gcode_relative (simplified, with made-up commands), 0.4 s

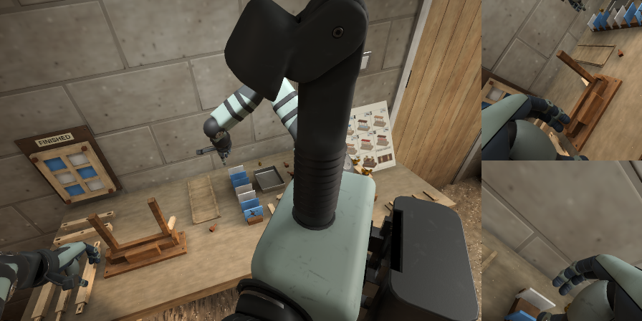R 504 -377 177, 4 -5 -100, 49 -87 6, 33, tips 12 17 104, 20 63 105, 5 62 105, -8 34 55. L 510 211 273, 1 0 -100, -54 84 0, 41, tips 13 -12 105, 20 -66 105, 5 -66 105, -8 -34 55. Base. Camera 5 272 779, 43 -67 -61, -88 -46 -12

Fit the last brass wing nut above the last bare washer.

T1 G91 G1 X-23.7 Y-82.0 Z-32.3 A-2.0 B-1.0 C-21.0 S32.8
T2 G91 G1 X0.0 Y0.0 Z0.0 A0.0 B0.0 C0.0 S41.4
